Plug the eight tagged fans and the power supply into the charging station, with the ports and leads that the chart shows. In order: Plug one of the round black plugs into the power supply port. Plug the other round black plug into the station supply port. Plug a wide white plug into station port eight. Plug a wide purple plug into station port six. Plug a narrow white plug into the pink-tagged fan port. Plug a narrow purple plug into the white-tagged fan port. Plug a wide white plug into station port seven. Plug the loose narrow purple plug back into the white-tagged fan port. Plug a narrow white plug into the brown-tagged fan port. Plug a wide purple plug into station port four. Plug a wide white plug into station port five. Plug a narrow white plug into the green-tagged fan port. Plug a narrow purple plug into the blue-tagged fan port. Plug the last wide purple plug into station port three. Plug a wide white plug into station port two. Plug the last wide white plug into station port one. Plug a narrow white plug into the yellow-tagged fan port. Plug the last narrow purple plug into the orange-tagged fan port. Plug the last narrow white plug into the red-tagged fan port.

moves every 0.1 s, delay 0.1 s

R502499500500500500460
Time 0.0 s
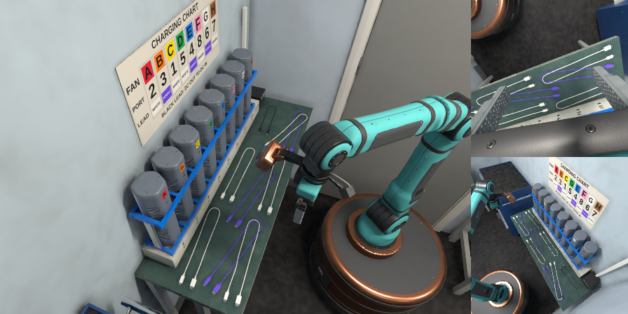C549 R546674363500600500450500413110

R501501505500500500460
R501504513500499500460
R500509527500498501460
R500515541501495503460
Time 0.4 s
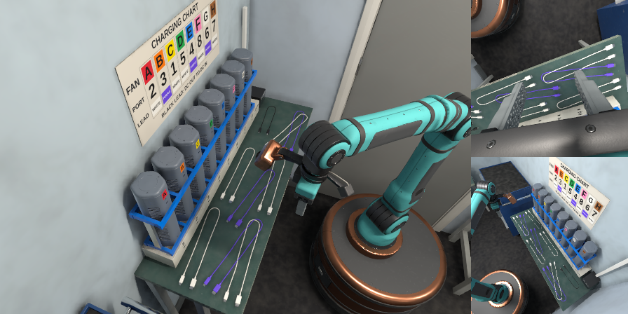C549 R546675365500600500450500413054

R499519556502490505479
R498521567504485508500
R497522573504480510500
R497522575504477513500
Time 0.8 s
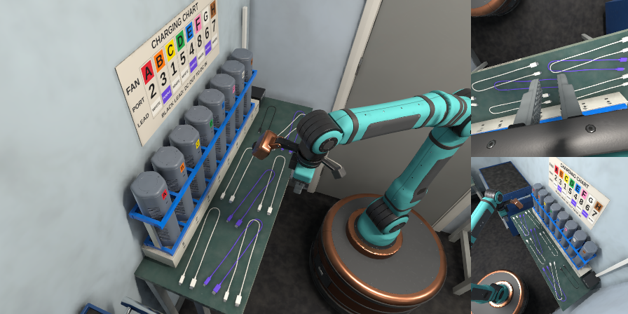C549 R545682385494600502462500407022

R497523575504475514500
R498523574503474515500
R498524573502475514500
R498524571501475514500
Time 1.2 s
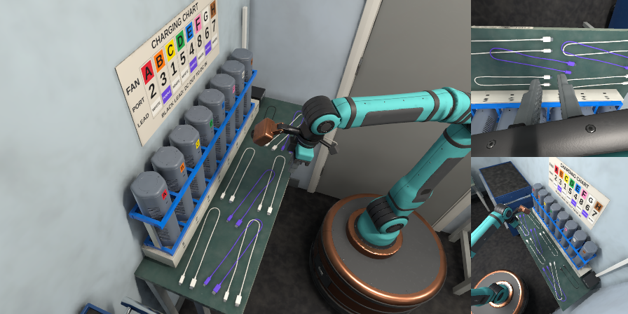C549 R543692414476597500496499400022

R498524569500476514500
R498524566499477513500
R499524565498478512500
R498524563498479512500
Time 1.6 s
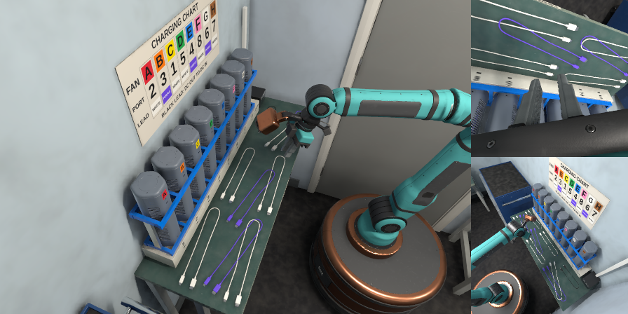C549 R542700435464593491522499402022

R499523562497480511500
R499524562496480511500
R499526564495479510500
R499529566495479510500
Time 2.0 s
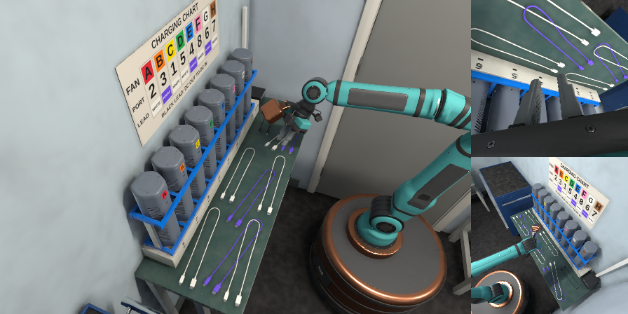C549 R542709457456586476546499411022

R499529567494479510500
R500529566494479509500
R499530566493479508500
R499531566493479507500
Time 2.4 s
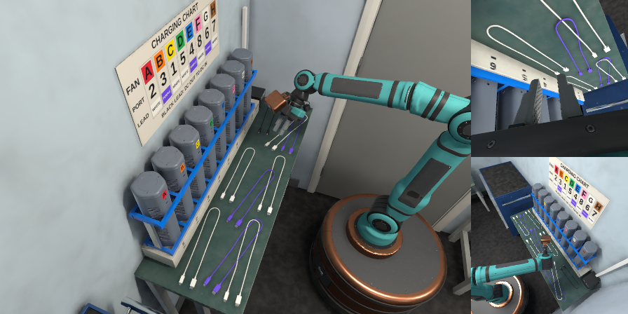C549 R541719481454578458568500427022

R499533566492479506500
R500534565491479506500
R500536564491479505500
R499538561491480504500
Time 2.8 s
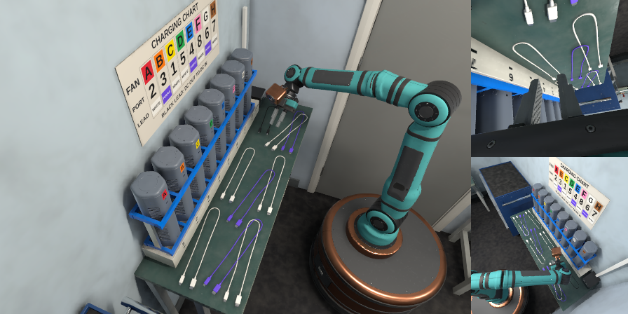C549 R541733507462568437586500449022

R499539557492482503500
R498538546493484502500
R499536534494487501500
R498529519496492501500
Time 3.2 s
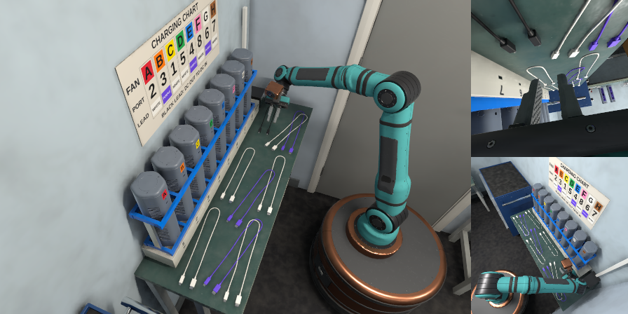C549 R541747526474560424594500467022

R499522508498496500500
R499512500500498500500
R500506498
hold
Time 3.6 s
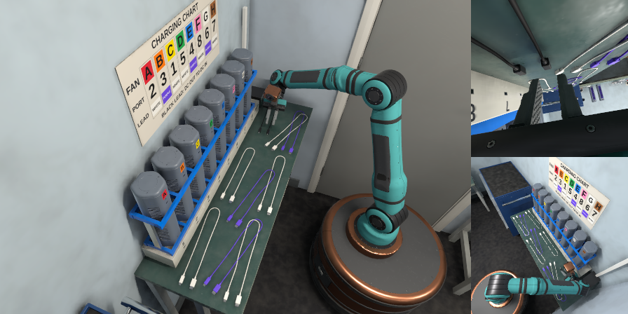C549 R540753528477558422596500471022

hold
hold
hold
R500498499
R500497498
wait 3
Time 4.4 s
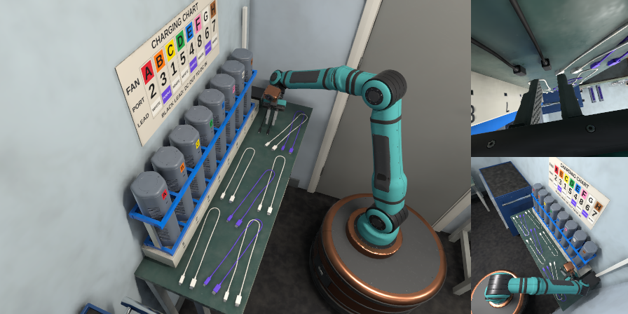C549 R540753528477559422596500471022

R499505495500501500500
R497511490500502500500
R496515487
R496514488
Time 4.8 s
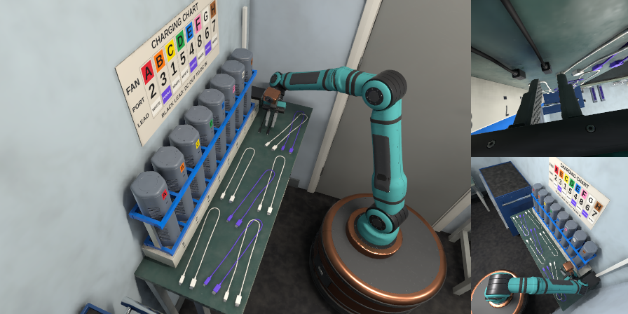C549 R540755526476559423595500470022

R498511491
R498508493
R499504496
hold
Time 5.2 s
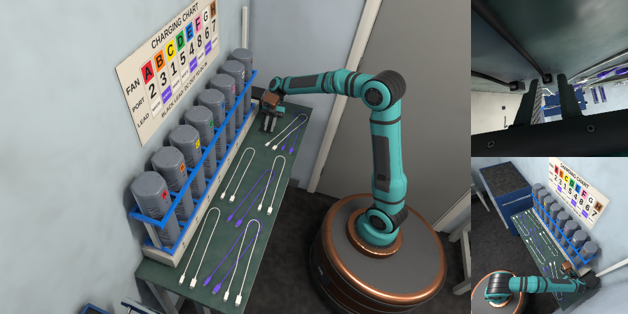C549 R539760523475559423595500469022

hold
R500499499500500500496
hold
R500499499500500500478
hold
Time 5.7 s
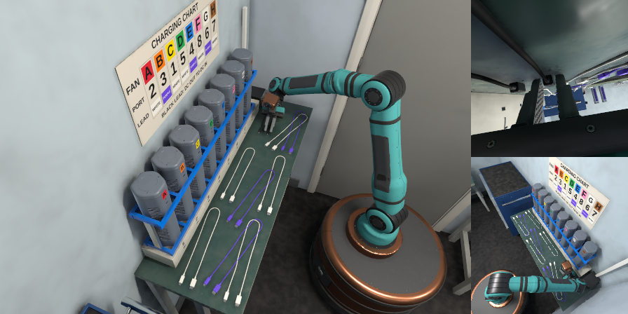C549 R538760523475558423595500469018

hold
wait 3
R501491499501501500500
R501482501501503500500
R501472506501510500500
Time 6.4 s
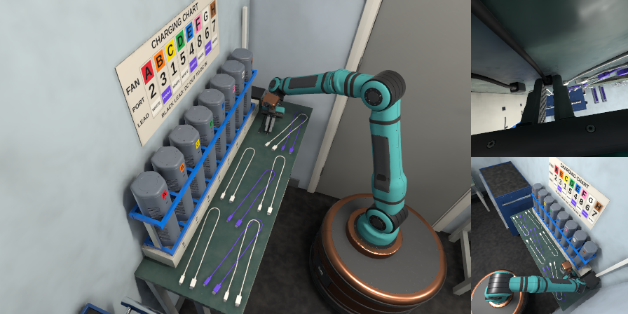C549 R538759523475559423595500469011

R501469512500517500500
R501472519500525500500
R501478524500529500500
R502486528501531500500
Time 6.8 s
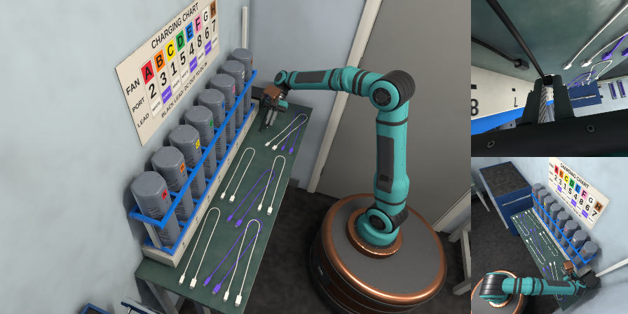C549 R539750527462559428588499453011

R504491531501532500500
R505495533501532500500
R506498533501532500500
R507500535501532501500
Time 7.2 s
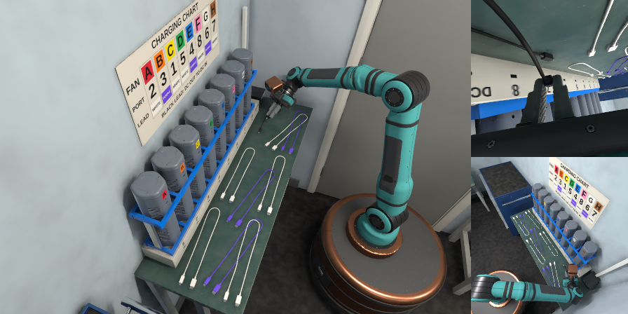C549 R540746537439559447565499424011

R509502535501532501500
R511504537501533500500
R512505537501533500500
R512508537501533500500
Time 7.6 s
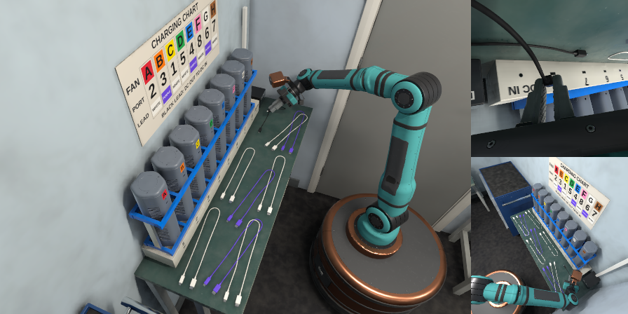C549 R542747550423558474531499405011

R513509538501532500500
R513511538501531500500
R511513537501530500500
R504513534502527500500
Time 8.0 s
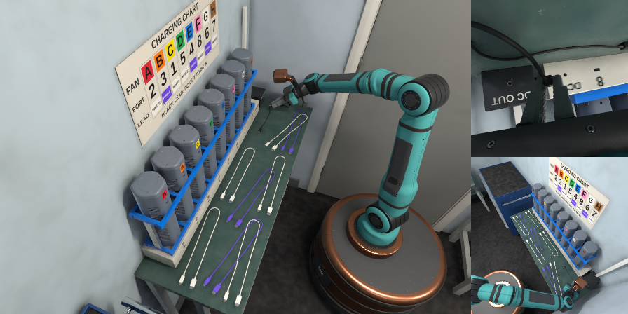C549 R547750566419558509488498401011

R497511530502522500500
R490508522501514500500
R488504514501508500500
R490501506
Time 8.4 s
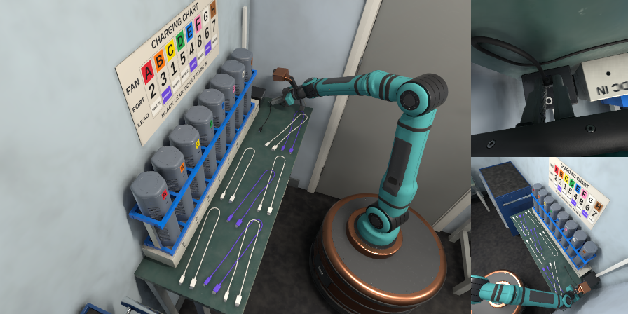C549 R546754576424558529464499407011

hold
hold
hold
hold
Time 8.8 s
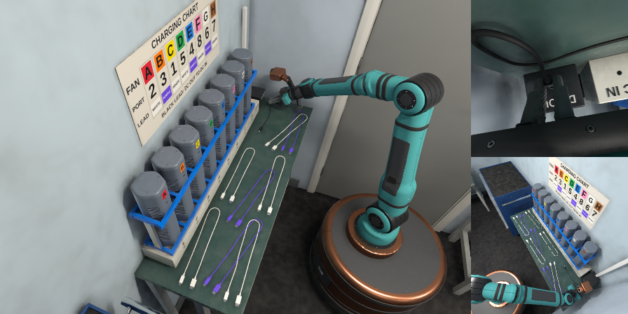C549 R544755577424558530463500407011

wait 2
R499498500
R497497502
R495497503
R494496503
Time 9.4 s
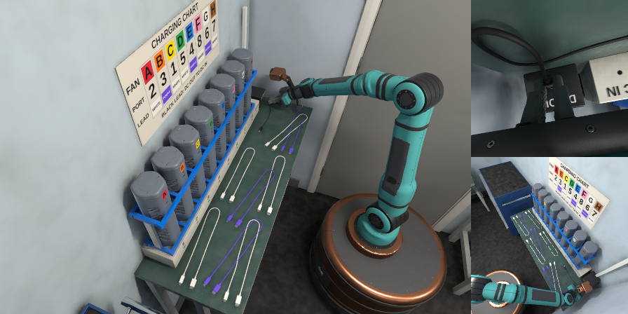C549 R544755577424558530463500407011

R494497502
R494497502
R494499502
R494499501
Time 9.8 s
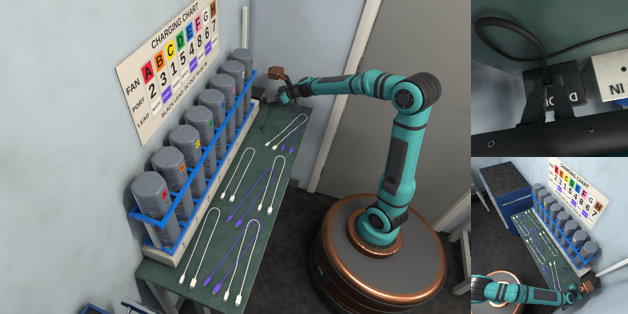C549 R541754579424558530463500407011

R494499501
R494498501
R494498502
R493498502
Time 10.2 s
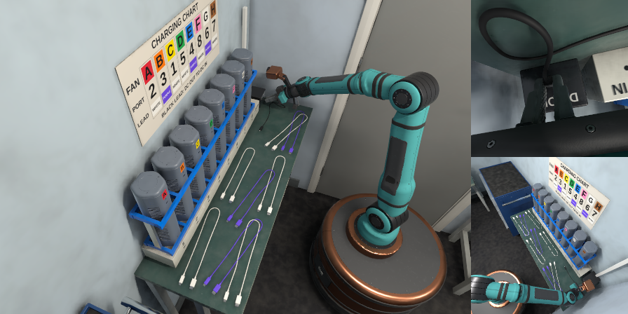C549 R539754579424558530463500407011

R493498502
R492498503
R491499503501500501500
R491499503
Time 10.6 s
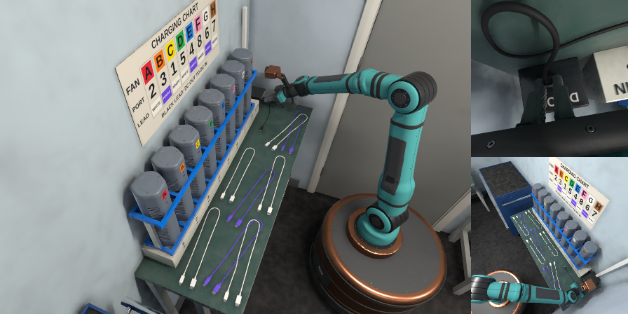C549 R538754580425558530463500407011

R500499499501500501500
hold
hold
hold
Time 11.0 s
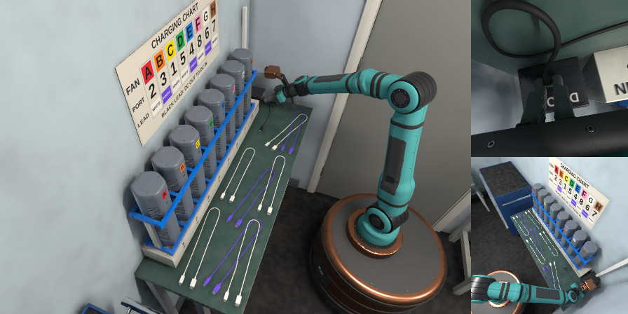C549 R538754580424558530463500407011

hold
hold
R501499499
hold
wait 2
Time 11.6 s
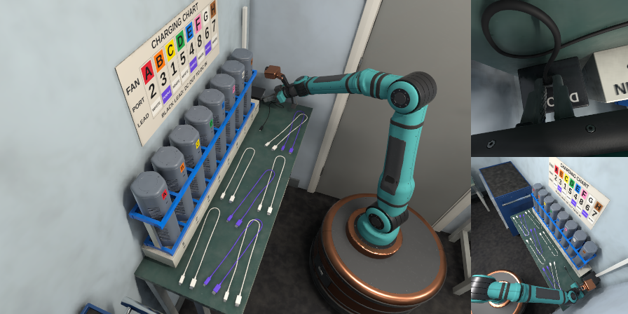C549 R538754580424558530463500407011

hold
R502498499500500500514
R502498499500500500511
hold
R500499498
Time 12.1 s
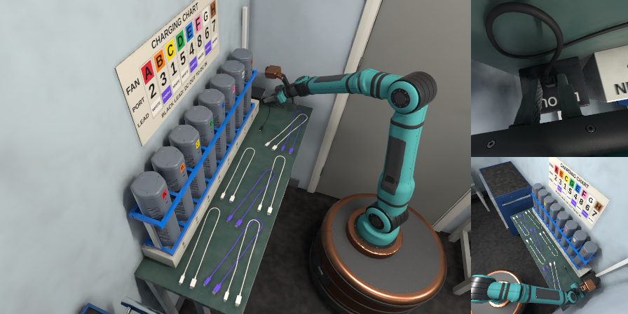C549 R538754580424558530463500407022

R503496497
R509491494500499500500
R516483486500494500500
R519476475500487499500
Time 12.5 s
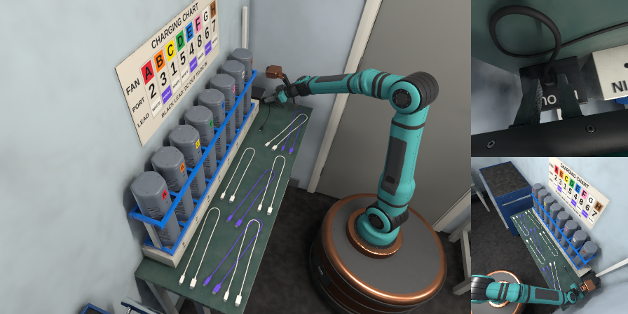C549 R540753579424558529464500407022

R515474465500479497500
R506477457500473496500
R497482452499469496500
R491487449499467496500
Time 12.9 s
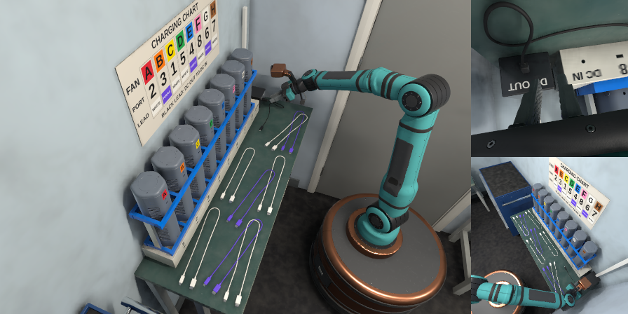C549 R544744567421560510489501401022

R488490449499467496500
R486492451500466497500
R485495454500466498500
R486497459500466499500
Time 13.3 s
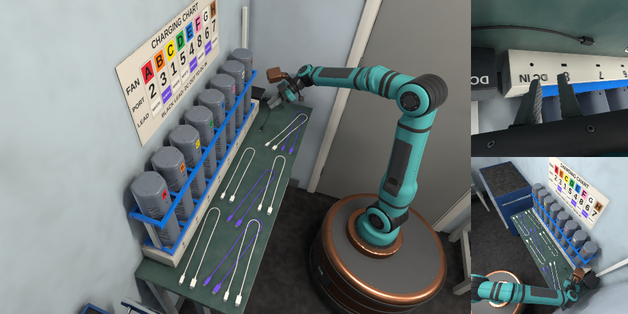C549 R540741550426564479528501404022

R487499463499467499500
R490500469498467500500
R491504476497467501500
R494509483497467503500
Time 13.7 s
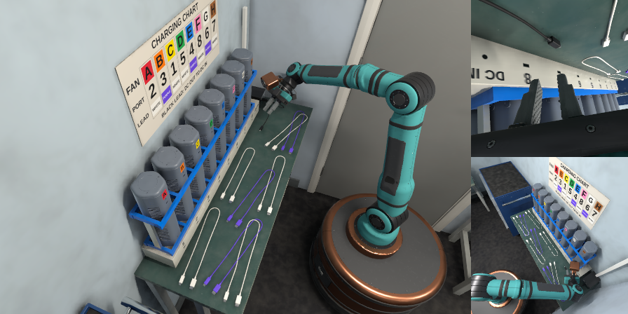C549 R535742537443564449567500426022

R496515490496470503500
R497521494495475503500
R497524497496482502500
R498523497497489501500
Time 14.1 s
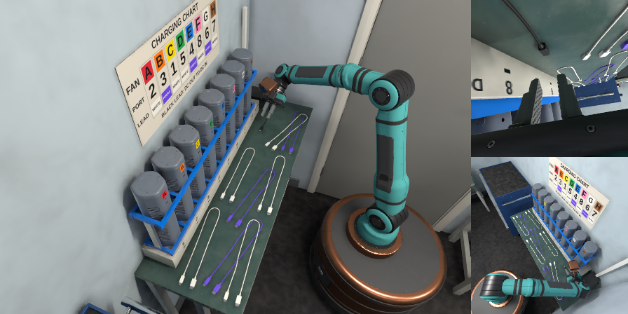C549 R534749534460560430587500451022

R499516497
hold
hold
hold
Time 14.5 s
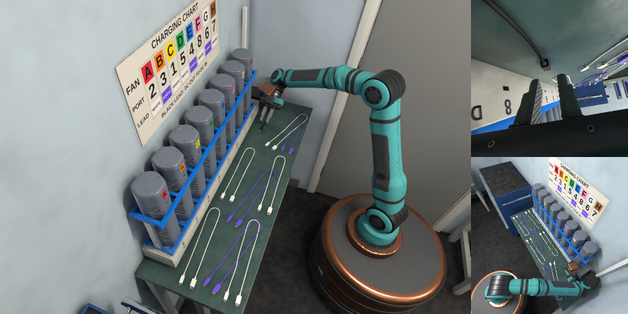C549 R533753534463559428589500454022

R497505495
R494511491
R492515489500501500500
R493514489
R496511491
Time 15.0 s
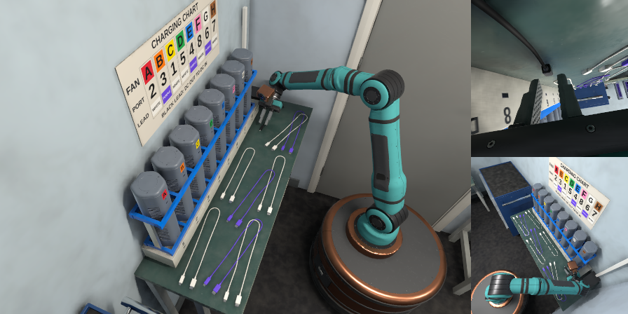C549 R531757531463559428589500454022

R498507493
R499504496
hold
hold
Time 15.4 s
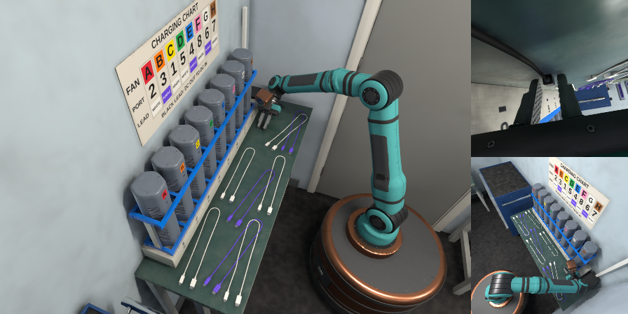C549 R530760530462559428589500454022

R500499499500500500496
hold
R500499499500500500482
hold
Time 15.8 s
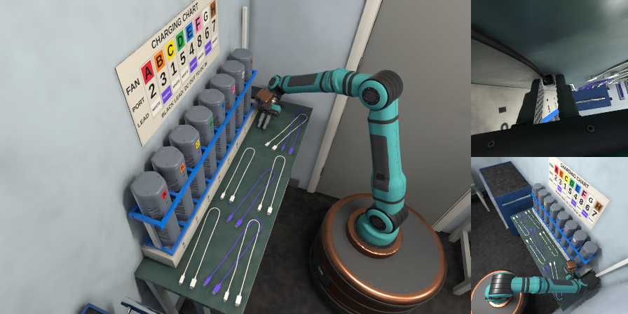C549 R530760530462559428589500454018

hold
hold
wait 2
R501491499501501500500
R501481500501503500500
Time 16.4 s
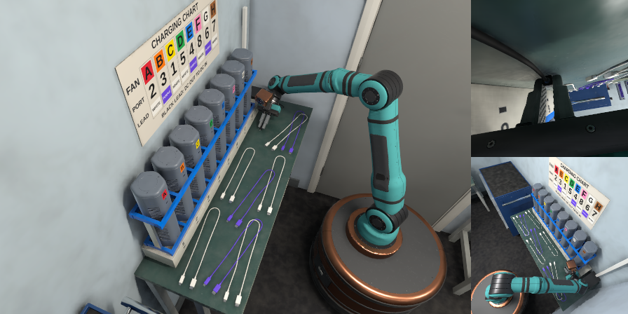C549 R530760530462558428589500454011

R502470503500509500500
R502467507500517500500
R504471511500524500500
R505479513501529500500
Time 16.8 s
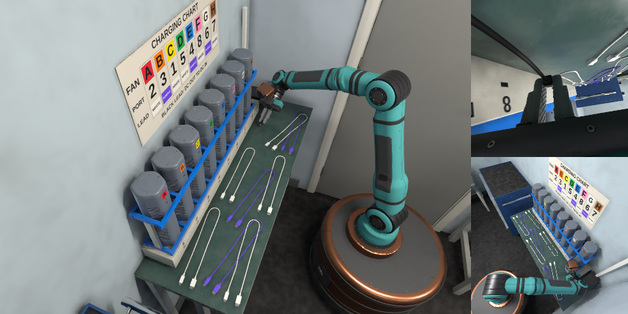C549 R531751531454559434582499442011

R506487515501532500500
R507492515501533500500
R508496515501533500500
R509500515501533500500
